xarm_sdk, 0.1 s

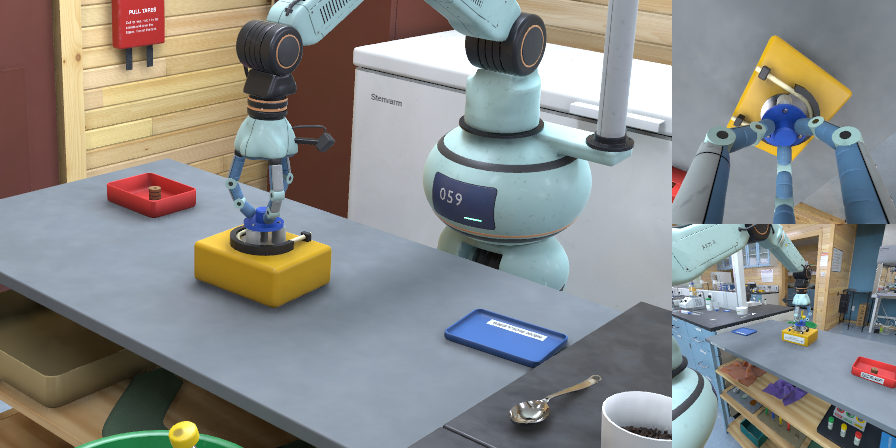R 641 3 123, 1 0 -100, 99 11 1, 26, tips 0 -21 146, 19 11 146, -17 11 146. Base. Camera 1761 1098 680, -72 -61 -35, -66 75 5
arm.set_servo_cartesian([641.2, 3.0, 122.7, 179.3, 0.2, 96.1])
arm.set_gripper_position(157)
arm.move_thumb(0.0, -20.7, 146.1)
arm.move_index(19.3, 11.4, 145.8)
arm.move_middle(-17.2, 10.5, 145.9)
base.move(0.0, 0.0, 0.0)

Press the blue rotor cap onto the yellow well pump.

arm.set_servo_cartesian([640.4, 3.7, 123.7, 179.3, 0.2, 96.0])
arm.set_gripper_position(357)
arm.move_thumb(0.0, -38.7, 146.1)
arm.move_index(33.5, 19.8, 146.2)
arm.move_middle(-32.5, 18.9, 146.2)
base.move(0.0, 0.1, 0.0)
